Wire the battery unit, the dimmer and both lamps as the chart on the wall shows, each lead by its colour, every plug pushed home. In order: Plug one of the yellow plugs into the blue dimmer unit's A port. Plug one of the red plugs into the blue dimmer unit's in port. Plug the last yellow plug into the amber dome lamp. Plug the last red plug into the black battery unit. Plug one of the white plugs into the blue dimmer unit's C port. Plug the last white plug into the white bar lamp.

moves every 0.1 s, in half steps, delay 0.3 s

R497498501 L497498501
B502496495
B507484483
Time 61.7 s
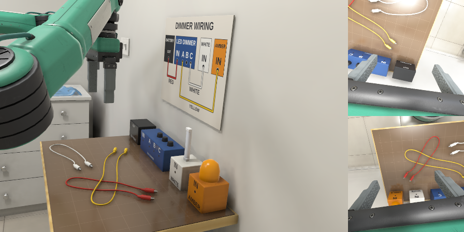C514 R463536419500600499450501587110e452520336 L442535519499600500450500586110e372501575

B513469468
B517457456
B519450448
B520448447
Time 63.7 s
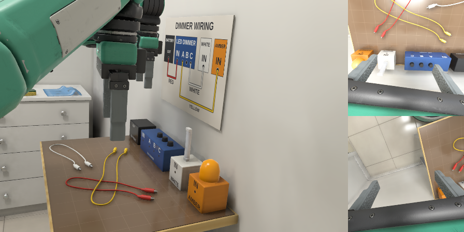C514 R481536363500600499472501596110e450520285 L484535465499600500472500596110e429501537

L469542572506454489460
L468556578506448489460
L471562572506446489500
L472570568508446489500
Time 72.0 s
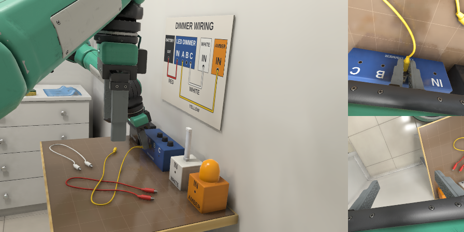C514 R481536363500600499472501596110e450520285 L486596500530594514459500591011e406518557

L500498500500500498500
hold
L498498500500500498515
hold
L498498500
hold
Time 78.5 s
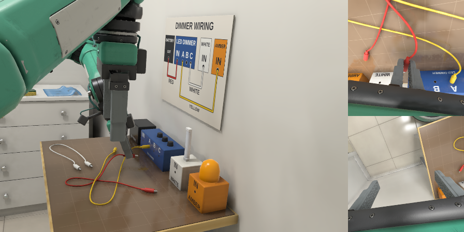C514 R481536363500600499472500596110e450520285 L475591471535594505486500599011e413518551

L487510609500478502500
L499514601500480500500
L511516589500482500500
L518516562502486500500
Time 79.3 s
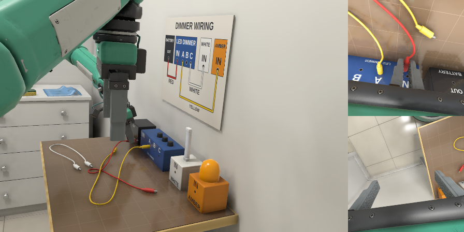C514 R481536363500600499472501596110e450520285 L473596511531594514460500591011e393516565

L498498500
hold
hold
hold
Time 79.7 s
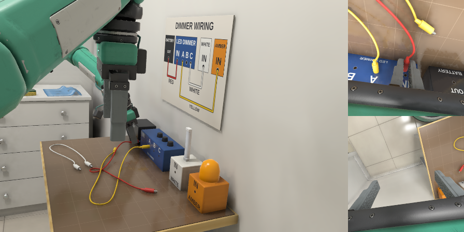C514 R481536363500600499472501596110e450520285 L474596512531594514459500591011e393517565

L500498498
hold
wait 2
L499498504
L502498513498498500500
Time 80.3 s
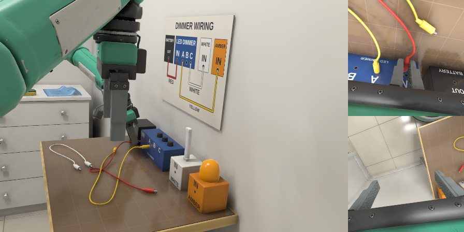C514 R481536363500600499472501596110e450520285 L475596511531594514459500591011e393517565

L509498516
L518498515
L522498512
L523498510
L521498510
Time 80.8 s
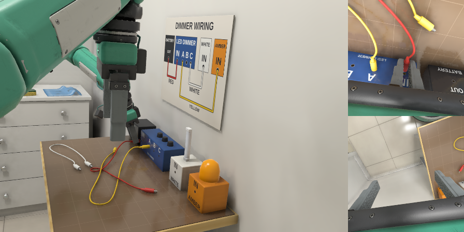C514 R481536363500600499472501596110e450520285 L476596514531594514458500591011e393516565

hold
L513498506
hold
hold
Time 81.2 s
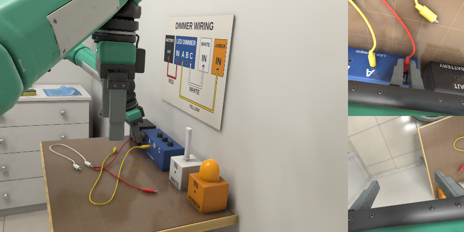C514 R480536363500600499472501596110e450520285 L479596515530595513458500591011e394516564

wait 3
L500500500500500498500
L500500500501500496500
L498498500
L498498498
L498498498500500498500
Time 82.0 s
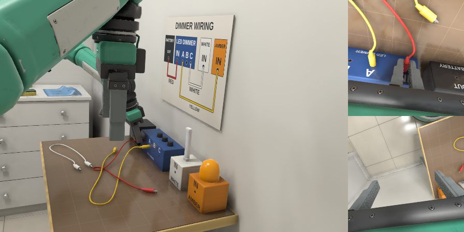C514 R481536363500600499472501596110e450520285 L479596515530594514458500591011e394516565

hold
hold
hold
L498498500500502500515
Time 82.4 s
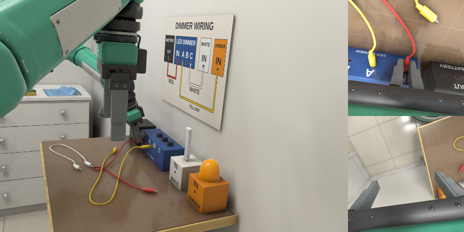C514 R481536363500600499472501596110e450520285 L479596515531594514458500591011e394516565

hold
hold
hold
L496496499
L492488497
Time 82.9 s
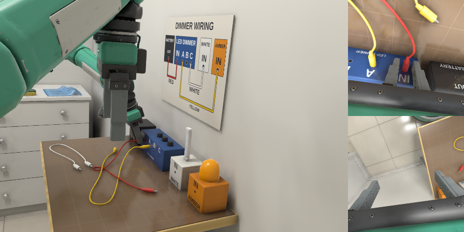C514 R481536363500600499472501596110e450520285 L479596515531594514459500591026e394516565

L487476496500498498500
L481466493500490500500
L475464492500480500500
L467474488500464500500
L461486489500448500500
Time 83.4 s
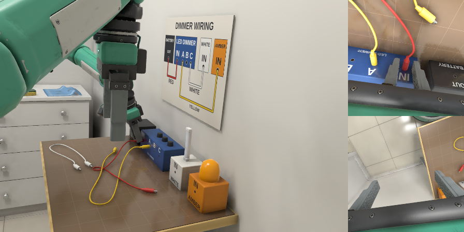C514 R481536363500600499472501596110e450520285 L477593514532594514458500591026e392515566

L457498491500442500500
L457506493500442502500
L459514493500442502500
L461518493500440500500
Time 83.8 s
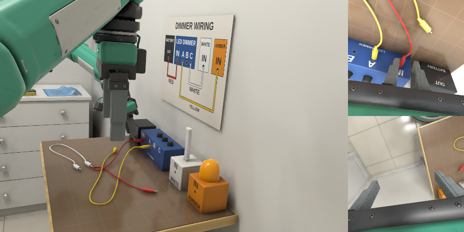C514 R481536363500600499472501596110e450520285 L470588512526594523433501574026e394516565

L465524494500440500500
L468526497500442500500
L474530498500446500500e515522486
L482530497500452500500
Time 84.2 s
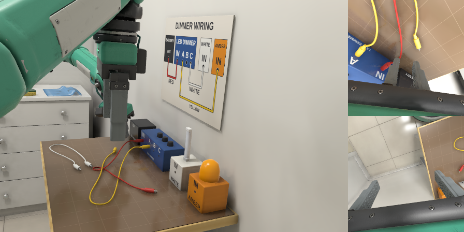C514 R481536363500600499472501596110e450520285 L462592510514594532408500539026e396521562

L490522498500464500500
L494514501500478500500
L498506500498490500500
hold
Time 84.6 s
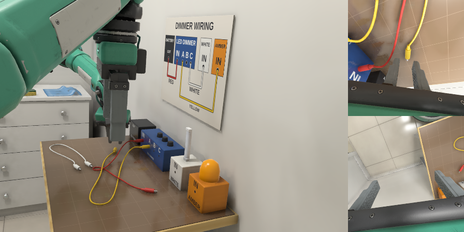C514 R481536363500600499472501596110e450520285 L457598510501594535400500502026e398526560

L498498500500500500500
hold
L498500500
L500506500
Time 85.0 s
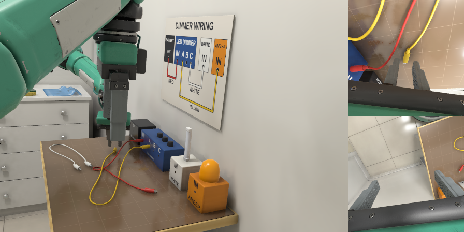C514 R481536363500600499472501596110e450520285 L457599510498594534400500495026e398526559

L498512500500502500500
L498520500
L498524502500502500500
L498520502500502500500
L498512500
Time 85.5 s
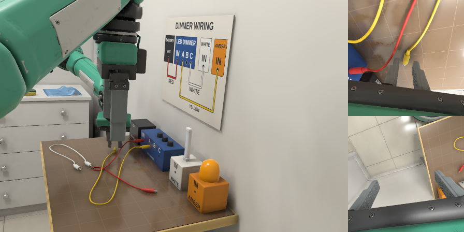C514 R481536363500600499472501596110e450520285 L457601509499594534400500496026e399528559

L498504500
hold
hold
hold
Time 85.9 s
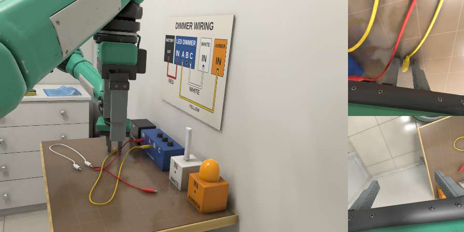C514 R481536363500600499472501596110e450520285 L457605510499594534400500497026e399529558

L498500500500500500474
hold
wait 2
L498498502
L498488502
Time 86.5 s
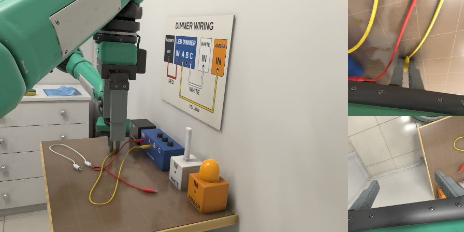C514 R481536363500600499472501596110e450520285 L457605509499594534400500497011e399529558

L500476498
L507464485500506498500
L516460466500514500500
L533468437500524500500
L548478409500532500500
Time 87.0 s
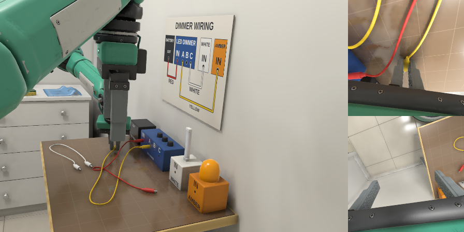C514 R481536363500600499472501596110e450520285 L458601508500594534400500499011e400527559

L554488396500536500500
L557490394500538500500
L558492396500538498500
L558494396500538498500
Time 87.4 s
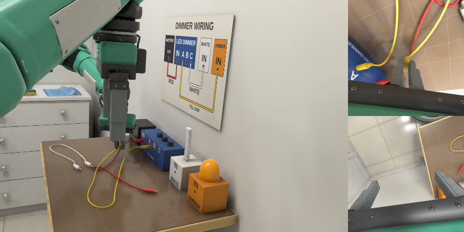C514 R481536363500600499472501596110e450520285 L467596491506594534402500520011e413527549

L558494396498538500500
L558494396498538500500
L558496398498538498500
L558496398500538498500
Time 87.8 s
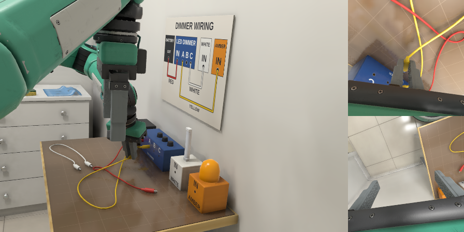C514 R481536363500600499472501596110e450520285 L482595466516594530413499549011e427527532

L560496399500536498500
L562498399498536500500
L563500401498538500500
L565500406498538498500
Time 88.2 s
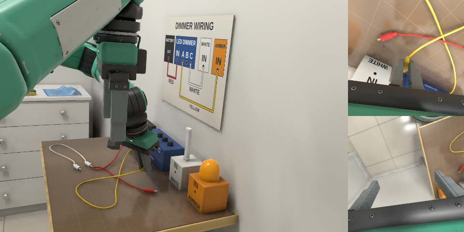C514 R481536363500600499472501596110e450520285 L495595444524594525429499571011e438525514

L566502412498536498500
L563502426498532498500
L549502452498524498500
L532502479500514498500
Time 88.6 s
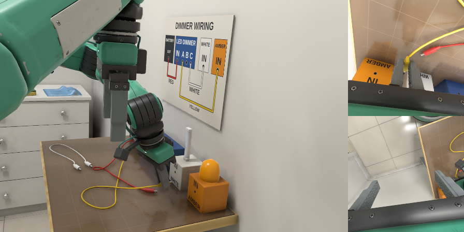C514 R481536363500600499472501596110e450520285 L509595424529594517450499587011e444524495

L515502496
L504500501498502500500
hold
hold
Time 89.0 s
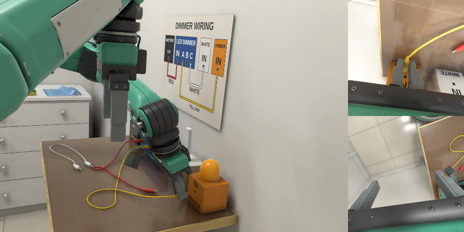C514 R481536363500600499472501596110e450520285 L515596419531594515458499591011e445524486

hold
hold
L497498504
L497498506
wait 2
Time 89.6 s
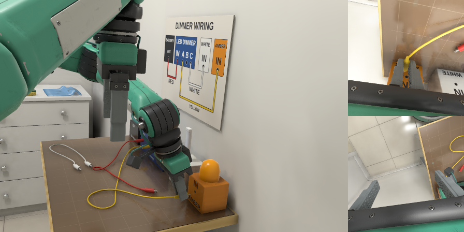C514 R481536363500600499472500596110e450520285 L515596419531594514459500591011e445524486

hold
L501496506
L509496518
L516498523
L521498518
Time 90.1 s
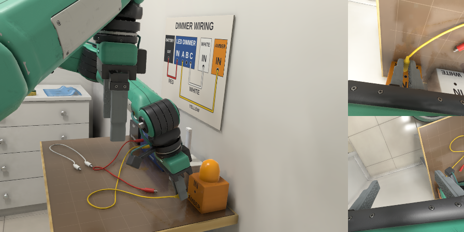C514 R481536363500600499472500596110e450520285 L515596420531594514459500591011e445524487

L524496514
L524496514
L522498514
hold
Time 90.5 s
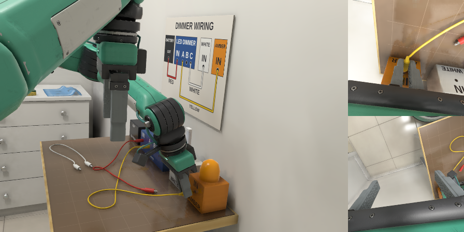C514 R481536363500600499472501596110e450520285 L519596423530594514459500591011e445524487

hold
L514498511
hold
L512498510
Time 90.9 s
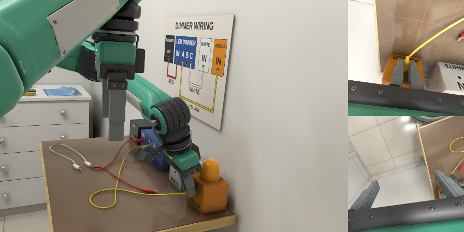C514 R480536362500600499472501596110e450521285 L520596424529595513459500591011e445524486

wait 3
L500498502500500498500
L499498504503500496500
L498498502
L495498503
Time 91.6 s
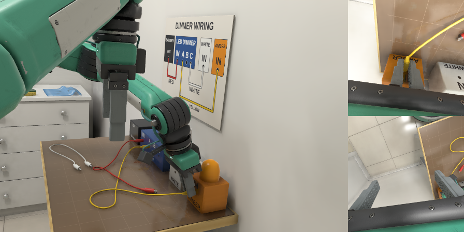C514 R481536363500600499472500596110e450521285 L520596424529595513459500591011e445524486

hold
L496498501500498498500
hold
hold
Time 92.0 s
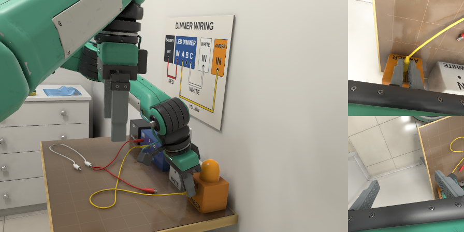C514 R481536363500600499472500596110e450520285 L520596424531594514459500591011e445523487

L496498501500500500515
hold
hold
hold
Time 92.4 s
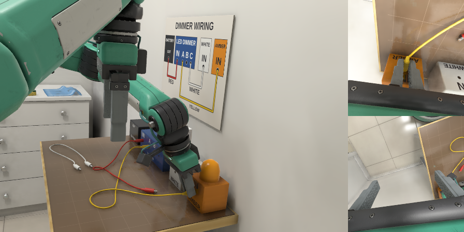C514 R481536363500600499472500596110e450520285 L520596424531594515459500591011e445523486

L498496502
L492486499
L486474498
L472462497500508500500
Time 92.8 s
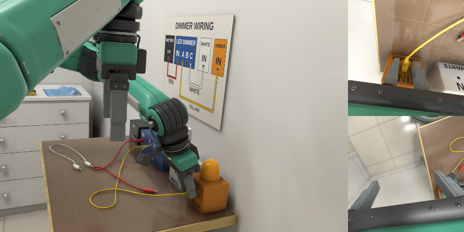C514 R481536363500600499472500596110e450520285 L520596424531594515459500591026e445523487

L457458503500516500500
L439470524498530500500
L425488546500540502500
L421508560500546502500
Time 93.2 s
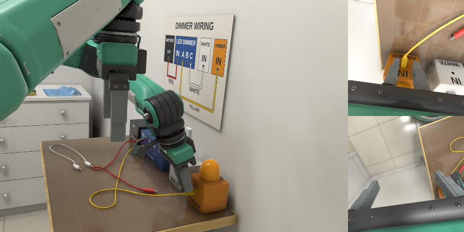C514 R481536363500600499472500596110e450520285 L515589423532594513464500593026e445520492

L425524558500546502500
L436538552500544500500
L448546542500540500500
L467542527500530502500
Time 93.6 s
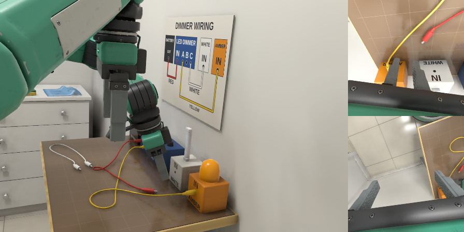C514 R481536363500600499472500596110e450520285 L498591435534594501498500600026e440518514

L486530512500518502500
L495514505500508500500
hold
L498498502
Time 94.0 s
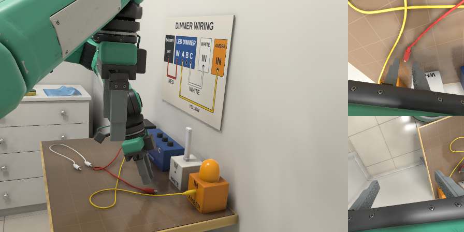C514 R481536363500600499472500596110e450520285 L493599440533594494517500599026e435521523

hold
hold
hold
L498498500
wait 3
L500504500
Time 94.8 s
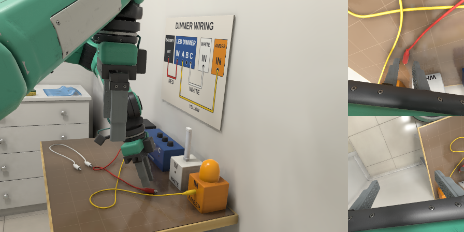C514 R481536363500600499472500596110e450520285 L493599440534594494518500598026e435521523

L502512498
L502520498
L500524500500498500500
L498520502
L498512502
